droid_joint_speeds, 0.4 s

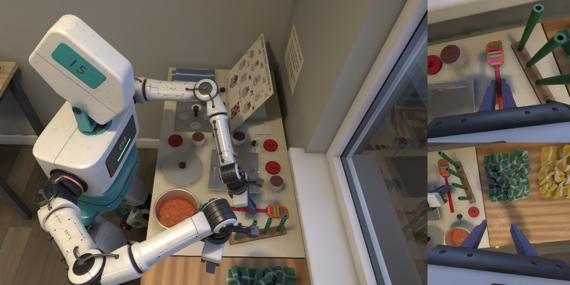R joints 115 37 -97 76 -72 103 -140, 520 -241 237, 0 0 -100, 0 -100 0, 68. L joints 101 9 -118 77 80 -63 85, 609 57 17, 41 8 -91, 20 -98 0, 15. Torso joints 249. Base. Camera 558 -571 1172, -12 61 -78, 97 25 5

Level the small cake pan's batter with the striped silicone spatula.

[0.00, 0.00, 0.00, 0.01, 0.00, 0.00, 0.00, 0.47, 0.10, 0.02, 0.06, 0.06, 0.09, -0.10, 0.00, 1.00, 0.001, 0.000, 0.000, 0.000]
